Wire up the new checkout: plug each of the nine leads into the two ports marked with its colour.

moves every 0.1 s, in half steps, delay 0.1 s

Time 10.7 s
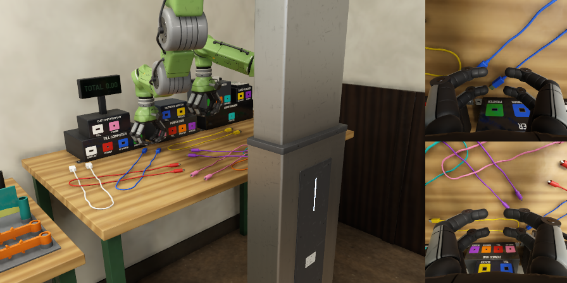C518 R491586588500600500425500434023t518480631i518520630m482520630r482480630e556535548 L436612584500600500425500434025t518520631i518479631m482479631r482521631e469539515

L464540523i500505500m500505500r500495500
L478540514t500495497i500511495m500511495r500489495
L496532501t500501500i500502500m500502500r500498500
L510518488t500497497i500508496m500508496r500492496
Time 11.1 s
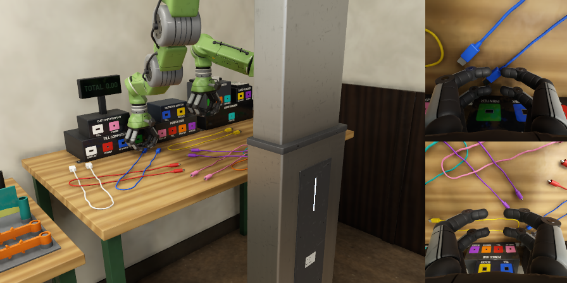C518 R490586588500600500425500434023t518480631i518520630m482520630r482480630e556535549 L429620589500600499425500434011t518513630i518486630m482486630r482514630e463534523

L520510478t500494498i500513493m500510495r500489494
L525510471m500510495
L524504469500502500500t500496500i500507497m500505499r500494498
L520488476500504500500t500498501i500501502m500503502r500497501
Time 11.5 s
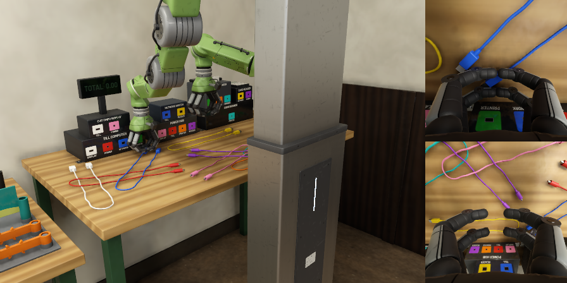C518 R491586588500600500425500434023t518480631i518520630m482520630r482480630e556535548 L431621586500600500425500434000t518509627i518495626m482494625r482506626e465537520

L513468483500512500500i500499502m500502501r500498500
L506458489500536500500t500501500i500497501m500499500r500501500
L506462489498560500500t500505501i500493501m500494501r500506501
L503472485498570500500t500511502i500487502m500488502r500512502
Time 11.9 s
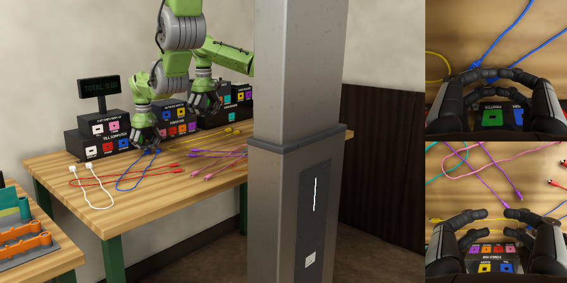C518 R490586588500600500425500434023t518480631i518520630m482520630r482480630e556535549 L434616583500600501417500444000t518509628i518494628m482494627r482507628e468539514

L502484481500572498500t500511502i500487502m500488503r500512502
L500492482500568498500i500491502m500491502r500509502
L500496482500560500500i500495501m500495501r500505501
L500498488500536500500
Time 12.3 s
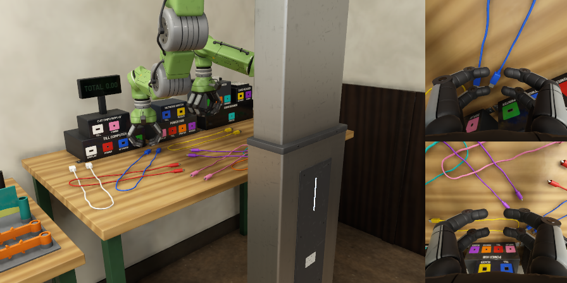C518 R491586588500600500425500434023t518480631i518520630m482520630r482480630e556535549 L434612579500600500400500492022t518520630i518481630m482482630r482518630e469540511

hold
L500500498500502500500
hold
L502498500
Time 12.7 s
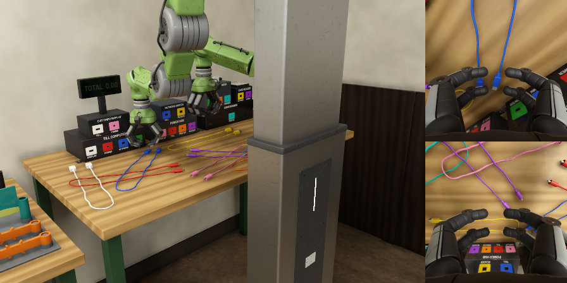C518 R490586588500600500425500434023t518480631i518520630m482520630r482480630e556535549 L434612578500600500400500509026t518521630i518479630m482480630r482521630e469541510

L502498500500502500500
L498502500500518500500
L495506503500534502500
L491508506500540502500
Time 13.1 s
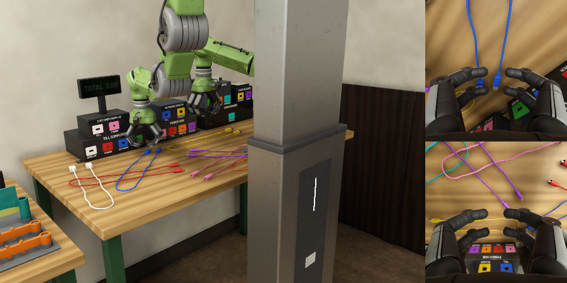C518 R490586588500600500425500434023t518480631i518520630m482520630r482480630e556535549 L434612578500600500402500517026t518521630i518479630m482480630r482521630e469541510

L491508506500538500500
L495520503500524500500
L498530500
L502532498
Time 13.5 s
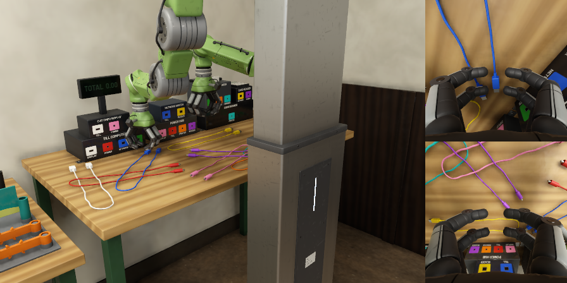C518 R490586588500600500425500434023t518480631i518520630m482520630r482480630e556535549 L432616580500600500408500539026t518521630i518479630m482480630r482521630e468540512

L502528498500500500500t500497500i500502500m500502500r500497500
L502522498t500496500i500504499m500504499r500496499
L502514498t500490496i500513494m500513494r500486493
L502506500t500499499i500503499m500503499r500497499
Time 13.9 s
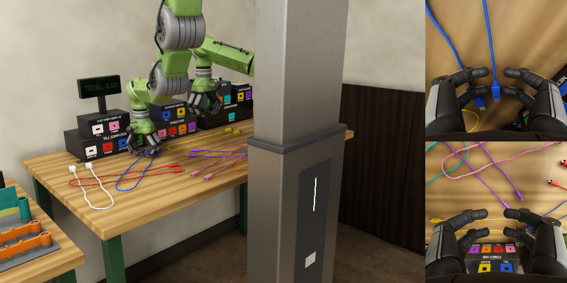C518 R490586588500600500425500434023t518480631i518520630m482520630r482480630e556535548 L432622579500600500408501539020t518518630i518482630m482482630r482518630e467540514

Lt500494497i500510495m500510495r500489495
L500500498t500487493i500519488m500521487r500479487
Lt500477484i500530475m500532474r500468473
Lt500478484i500528476m500536468r500465468
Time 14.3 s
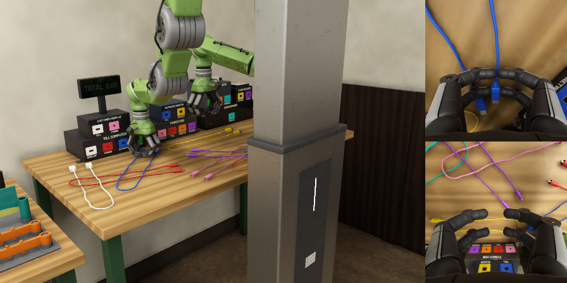C518 R490586588500600500425500434023t518480631i518520630m482520630r482480630e556535549 L432623580500600500408500539000t518509626i518494624m482486627r482513628e467540514

Li500528477m500536468r500463467
L502496498t500478483i500529476m500537467r500462466
L504490497t500477481i500531473m500538465r500461464
L504482497t500476479i500531471m500539463r500461462
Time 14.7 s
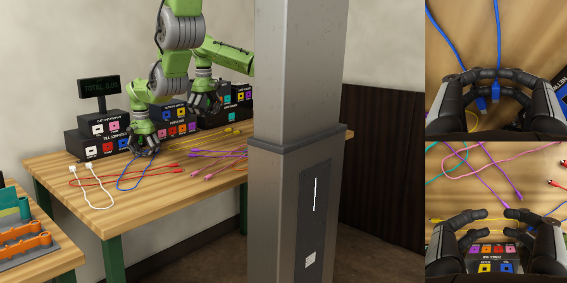C518 R490586588500600500425500434023t518480631i518520630m482520630r482480630e556535549 L432622579500600500408500539000t518507628i518494626m482487629r482513630e467540513

L504472497i500533469m500540461r500460460
L503468495t500475477i500533468
L503468495t500475476r500459458
L504478497i500533467m500540459
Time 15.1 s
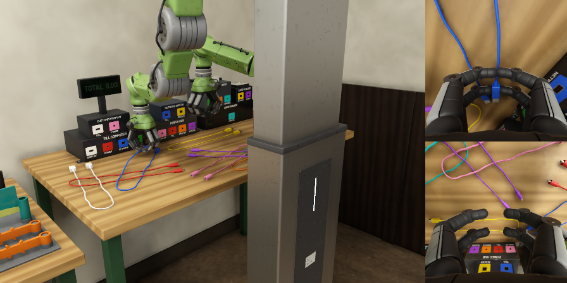C518 R490586588500600500425500434023t518480631i518520630m482520630r482480630e556535549 L433616579500600500408500539000t519507630i518494628m482487631r482513631e468541512

Lt500474475i500534466m500541459
hold
L500500498i500534465m500541458
Lt500474473i500535463r500458456
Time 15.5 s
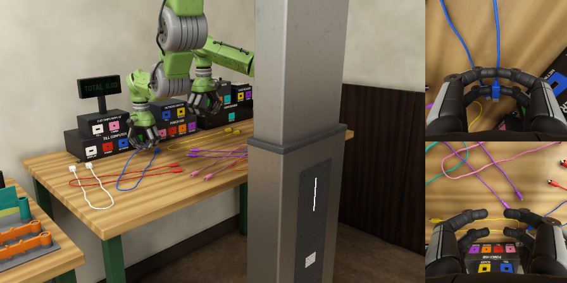C518 R490586588500600500425500434023t518480631i518520630m482520630r482480630e556535549 L433615579500600500408500539000t518506631i518494629m482487631r482513632e468540511

Lt501473473m500542457
hold
L504492487500494500500t500473472r500457456
L504480471500486500500i500536461m500542456r500457455
L506474458500468500500
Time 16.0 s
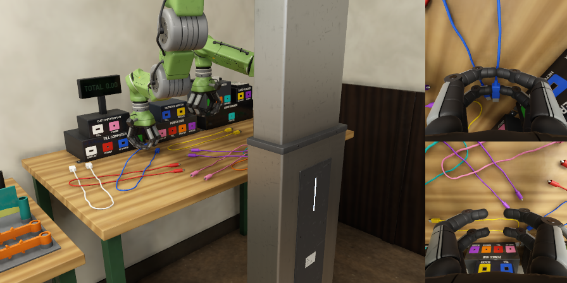C518 R490586588500600500425500434023t518480631i518520630m482520630r482480630e556535549 L433614577500600500407500536000t518505631i518494630m482487632r482513632e469541510

L505470452500446502500t501473471
L505476452502434502500e517512460
L502486459502430500500e514510467
L490498482500428500500m500543456r500457455e500502492
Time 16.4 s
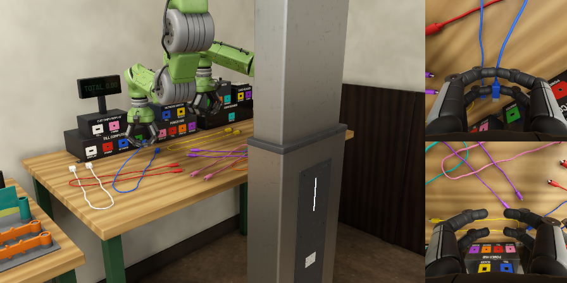C518 R490586588500600500425500434023t518480631i518520630m482520630r482480630e556535549 L434608567499600501400499497000t517505631i518494630m482487632r482513632e473543501

L477510507500428500500e485494517
L469518527500432500500e474490536
L462518536500436500500e470486543
L464516534500454500500m500543455e471486540
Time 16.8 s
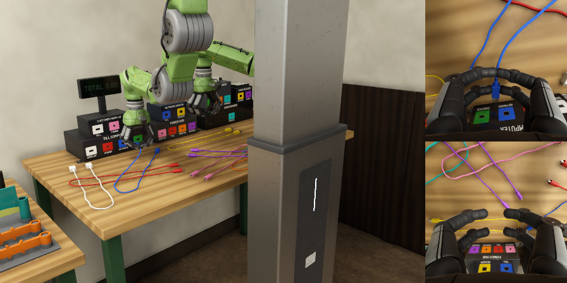C518 R490586588500600500425500434023t518480631i518520630m482520630r482480630e556535549 L428611570499600501415500448000t517505631i518494630m482487632r482513632e471543503

L473512526502476500500r500457454e476488531
L485506515e485492519
L495500505e493496507
L500500498500500502500e498500502
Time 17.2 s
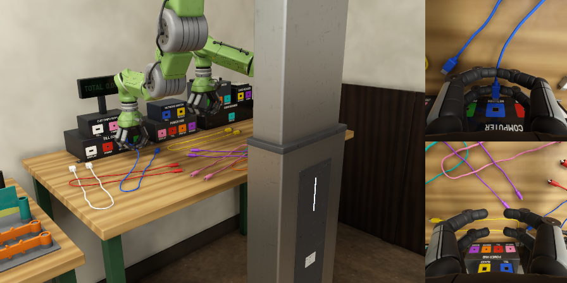C518 R490586588500600500425500434023t518480631i518520630m482520630r482480630e556535549 L423614575500600501425500434000t517505631i518494630m482487632r482513632e466540510

Le500500500
hold
L502498500
hold
L497498505
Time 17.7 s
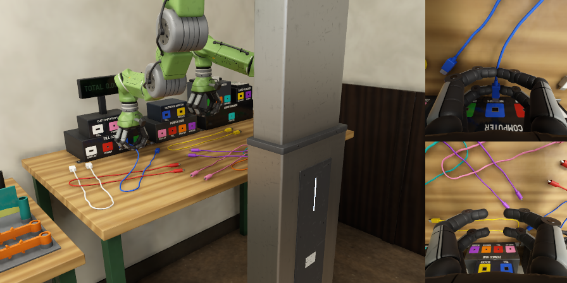C518 R490586588500600500425500434023t518480631i518520630m482520630r482480630e556535549 L423614575499600501425500434000t517505631i518494630m482487632r482513632e466540510

L488498513500500498500
L485498517
L485498517
L489498515
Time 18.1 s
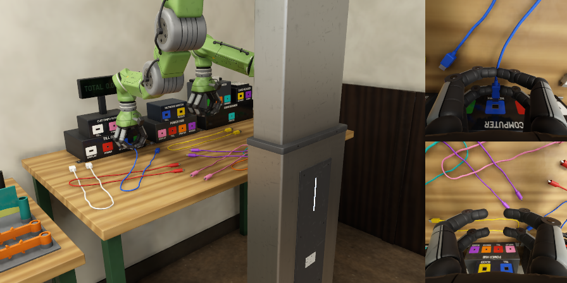C518 R490586588500600500425500434023t518480631i518520630m482520630r482480630e556535549 L421614577500600501425500434000t517505631i518494630m482487632r482513632e463538513

L492498510500502500500
L495498505
L496498503
L497496505
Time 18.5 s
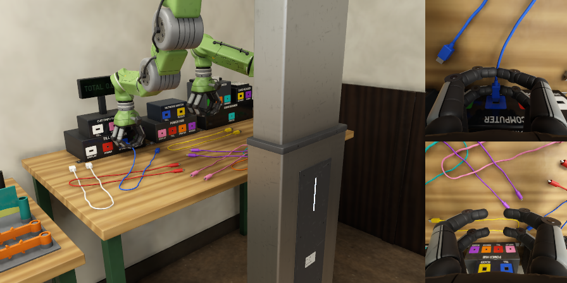C518 R490586588500600500425500434023t518480631i518520630m482520630r482480630e556535549 L419614580500600500424500435000t517505631i518494630m482487632r482513632e461537516

L495496507
L493498507
L494498509
L495496507
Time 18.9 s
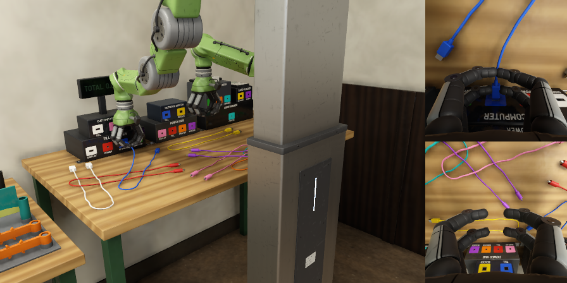C518 R490586588500600500425500434023t518480631i518520630m482520630r482480630e556535549 L418613581500600500424500435000t517505631i518494630m482487632r482513632e460536518

hold
hold
L495496507
L492496510
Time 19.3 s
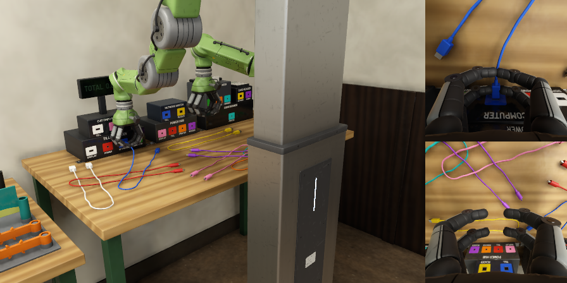C518 R491586588500600500425500434023t518480631i518520630m482520630r482480630e556535549 L417613581500600500424500435000t517505631i518494630m482487632r482513632e459535519

L489494515
L487492517
L485492519
L485494519
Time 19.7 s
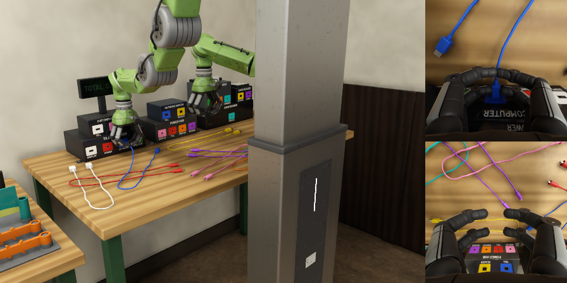C518 R491586588500600500425500434023t518480631i518520630m482520630r482480630e556535549 L416613582500600500424500435000t517505631i518494630m482487632r482513632e458534520

L484492520
L485494519
L490496512
L497498505
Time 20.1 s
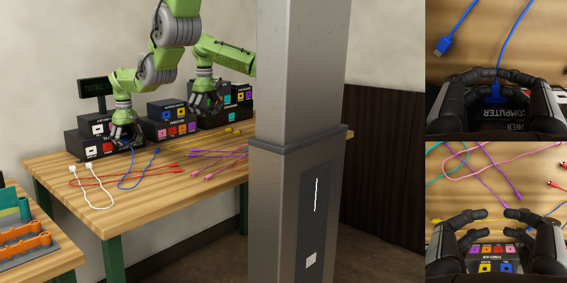C518 R491586587500600500425500434023t518480631i518520630m482520630r482480630e556535549 L416613582500600500424500435000t517505631i518494630m482487632r482513632e458534521

L497500505
L497500505
hold
L497498505500500500500
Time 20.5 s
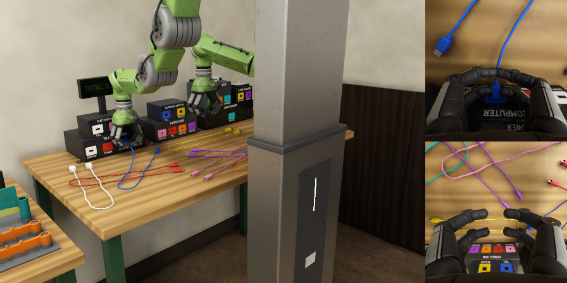C518 R490586588500600500425500434023t518480631i518520630m482520630r482480630e556535549 L416613582500600500424500435000t517505631i518494630m482487632r482513632e459535520

hold
hold
hold
L497496505
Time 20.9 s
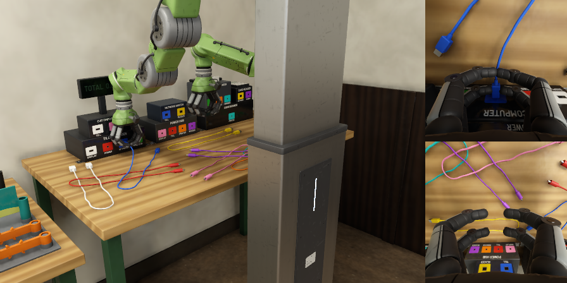C518 R491586588500600500425500434023t518480631i518520630m482520630r482480630e556535549 L416613582500600500425500434000t517505631i518494630m482487632r482513632e459535520

L495494507
L492494510
L489494515
L485492517
L482492522
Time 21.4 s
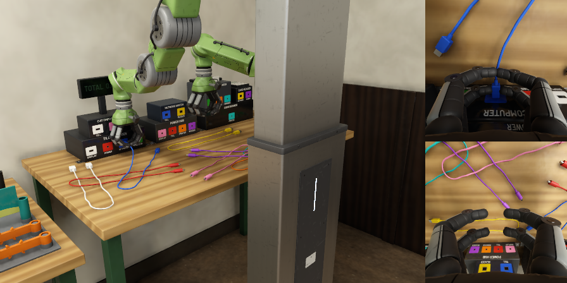C518 R491586587500600500425500434023t518480631i518520630m482520630r482480630e556535549 L416613582500600500424500435000t517505631i518494630m482487632r482513632e458534520

L480492524
hold
hold
L489496515
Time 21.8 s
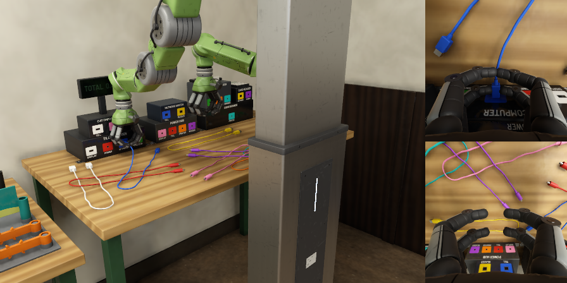C518 R491586587500600500425500434023t518480631i518520630m482520630r482480630e556535549 L416613582500600499424500435000t517505631i518494630m482487632r482513632e457533521

L497498505
L496500503
hold
L497498505r500457455
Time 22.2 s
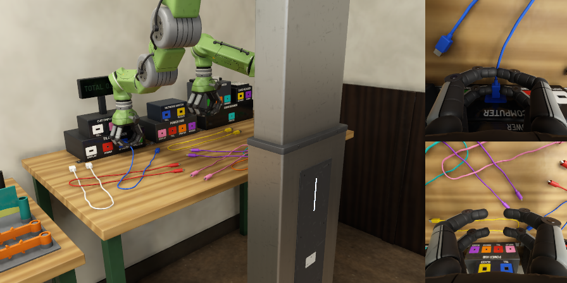C518 R490586588500600500425500434023t518480631i518520630m482520630r482480630e556535549 L416613582500600500424500434000t517505631i518494630m482487632r482513632e459534520

hold
Lt502473473i500536461m500541458r500458458
Lt502481480i500528473m500535469r500464469
Lt502497494i500506493m500514490r500486490
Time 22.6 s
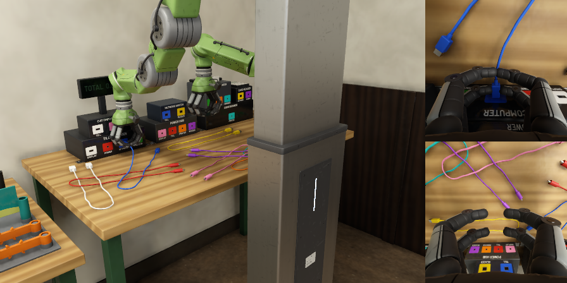C518 R491586588500600500425500434023t518480631i518520630m482520630r482480630e556535549 L416613582500600500424500434000t517505631i518494630m482487632r482513632e459534520

Lt502513499i500488500m500494498r500506498
Lt502518505i500499500m500507497r500493497
Lt500503497i500521492m500527489r500473489
Lt500499500i500497501m500500501r500499500
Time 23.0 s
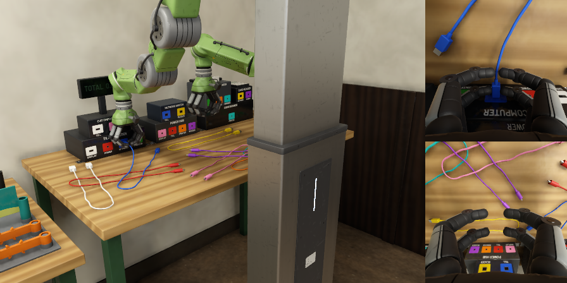C518 R490586588500600500425500434023t518480631i518520630m482520630r482480630e556536549 L416613583500600501424500434010t518515631i518489629m482486630r482514630e458534520

Lt500501498i500485501m500492499r500508499
Lt500507502i500478501m500489498r500510497
Lt500506501i500486501m500489498r500509498
Li500495501m500496500r500504500
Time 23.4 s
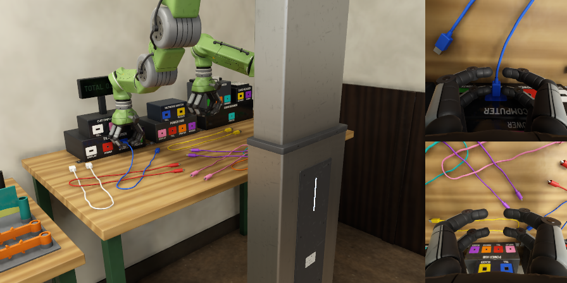C518 R491586588500600500425500434023t518480631i518520630m482520630r482480630e556535549 L416613583499600501424500434019t518518630i518483630m482482631r482518631e458534520

Lr500500501
Li500501500m500502500r500498500
Li500501500
Lm500501500r500499500
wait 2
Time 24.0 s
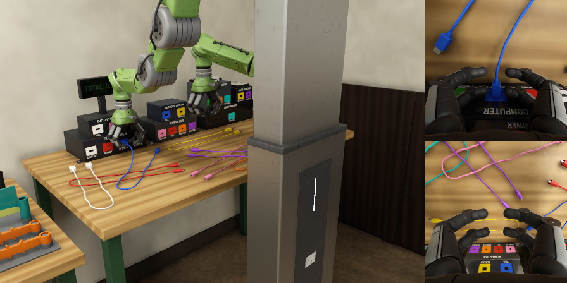C518 R490586588500600500425500434023t518480631i518520630m482520630r482480630e556535549 L416613583500600501424500435027t518521631i518479631m482479630r482521631e458534520

hold
R499500496500502500500 L502496498
R486506480500510500500 L504480489
R472516461500522500500 L508462478
R461524447500548500500 L515448454
R458528441500570500500 L519444431t500502500i500498500m500498500r500503500
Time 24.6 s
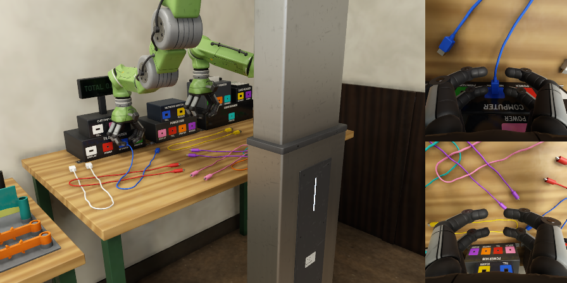C518 R487588584500600500420500440023t518480631i518520630m482520630r482480630e555535549 L417609581500600501424500435027t518521631i518479631m482479630r482521631e460535517

R458528443500582502500 L520446416e534524434
R461528447500586502500 L515448411r500502500e532520436
R464530450500586502500 L504454409e526514444
R462530453500584502500 L490458408
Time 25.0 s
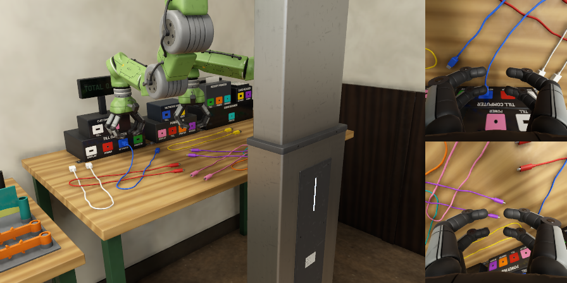C518 R478595572501600500400501493023t518480631i518520630m482520630r482480630e552535549 L420598565499600501424500435030t518523631i518477631m482477630r482523631e468540503

R464532452498584502500 L472466410
R462532453498586502500 L456470413
R464532452500586500500 L445476417
R464530450500584500500 L440480422
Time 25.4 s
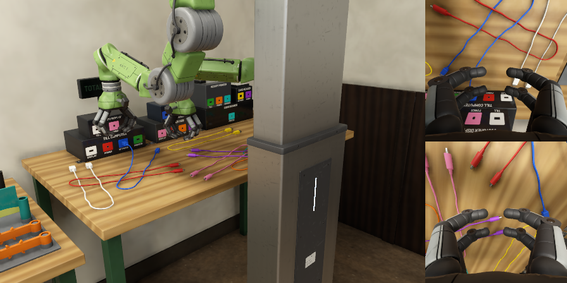C518 R470602562501600500415500553023t518480631i518520630m482520630r482480630e546534549 L415590546500600501424501435030t518523631i518477631m482477630r482523631e471541494

R463532448500580502500 L439484431498498500500
R461534447500572502500 L445486438
R466528452500550502500 L456488454498500500500
R475520464498528502500 L469490467
